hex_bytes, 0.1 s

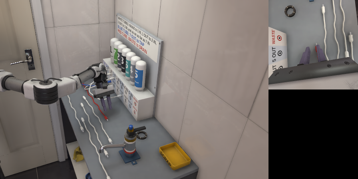R -113 780 1059, 26 89 -38, -83 0 -55, 23. Base. Camera 856, 2 52 85, 100 -5 0

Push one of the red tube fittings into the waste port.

7F680C83C7F580181DCB7800800800
